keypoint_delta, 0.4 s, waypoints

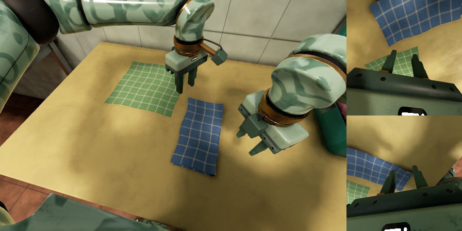R 182 341 161, -1 100 0, 37 1 -93, 40. L 38 337 350, 2 100 0, -76 1 -65, 39. Base. Head 15 55. Camera 1245, 0 82 57, 100 0 0

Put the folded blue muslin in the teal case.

R520495539518499505467499496 L453494472527500482487501513 B500500500 E499500
